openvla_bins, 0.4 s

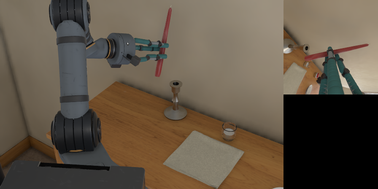R 70 -152 1368, 83 -3 55, -15 -98 16, 28. Base. Camera 964, -4 -81 -58

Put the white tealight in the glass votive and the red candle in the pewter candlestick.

159 138 143 167 164 118 28 128 128 128
